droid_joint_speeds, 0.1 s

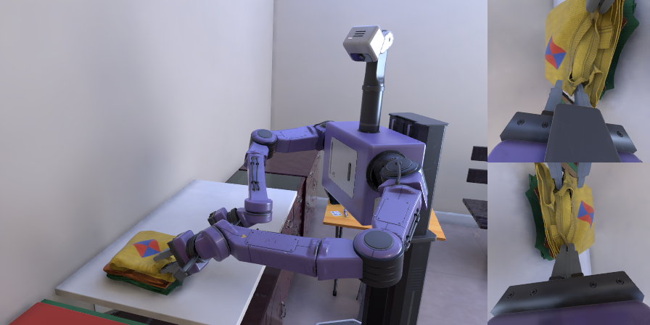R joints 92 -8 70 75 6 99 -7, 605 103 76, 86 -15 -49, 46 -18 87, 2. L joints 67 54 106 88 -88 -34 -88, 688 205 79, 68 -50 -54, -44 30 -84, 26. Torso joints 669. Base. Camera 607 1042 610, -14 -94 -30, -99 15 0

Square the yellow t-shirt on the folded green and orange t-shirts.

[0.00, 0.00, 0.00, 0.00, 0.00, 0.00, 0.00, 1.00, 0.03, -0.01, -0.01, 0.00, -0.01, -0.02, 0.04, 0.69, 0.000, 0.000, 0.000, 0.00]
